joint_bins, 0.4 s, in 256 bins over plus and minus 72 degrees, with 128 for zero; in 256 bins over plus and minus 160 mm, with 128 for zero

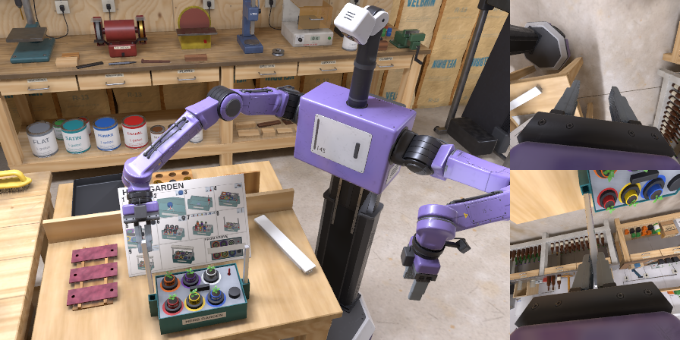R joints 114 12 -1 49 64 -60 -73, 743 -245 273, 44 55 -71, -78 63 0, 13. L joints 143 81 45 114 -42 -115 10, 431 385 313, 0 0 -100, 85 53 0, 54. Torso joints 840. Base. Camera 1244 473 1152, -66 -47 -59, -61 79 4

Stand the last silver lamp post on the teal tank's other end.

126 128 128 125 128 126 129 16 128 128 128 128 128 128 128 148 128 128 128 128
